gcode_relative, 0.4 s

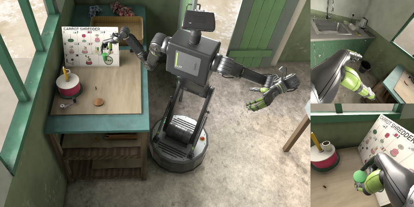R 94 -626 209, 52 -4 -85, -8 -100 -1, 21, tips 15 22 124, 15 70 126, 7 45 63, -10 43 56, -22 41 51. L 231 415 456, 12 -86 -50, -99 -14 1, 96, tips 15 12 123, 21 -106 124, 4 -106 125, -13 -107 122, -28 -104 102. Base. Camera 1363 412 1575, -58 -28 -77, -47 88 3

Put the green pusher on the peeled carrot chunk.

T1 G91 G1 X74.1 Y-52.2 Z15.2 A-0.2 B0.0 C-10.1 S5.8
T1 M100 (thumb) -0.3 -4.3 1.3
T1 M100 (index) -0.5 4.4 1.1
T2 G91 G1 X-0.1 Y-0.4 Z0.1
